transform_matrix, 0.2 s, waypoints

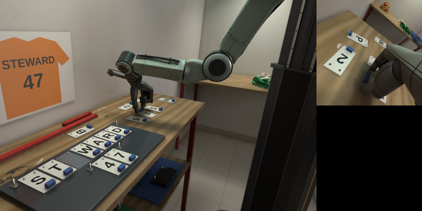R 413 -383 22, 0 0 -100, -79 -62 0, 12, tips 20 34 149, 21 78 150, 8 53 89, -13 48 80. Base. Camera 689 551 381, -35 -88 -33, -94 35 6
matrix: 0.618 -0.786 -0.001 0.413 -0.786 -0.618 0.001 -0.383 -0.001 0.000 -1.000 0.022; gripper: 0.012; thumb: 0.020 0.034 0.149; index: 0.021 0.078 0.150; middle: 0.008 0.053 0.089; ring: -0.013 0.048 0.080
base: 0.000 0.000 0.000

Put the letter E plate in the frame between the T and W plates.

matrix: 0.618 -0.786 0.000 0.413 -0.786 -0.618 0.002 -0.383 -0.002 -0.001 -1.000 0.022; gripper: 0.004; thumb: 0.020 0.040 0.149; index: 0.021 0.073 0.150; middle: 0.008 0.052 0.089; ring: -0.013 0.048 0.079
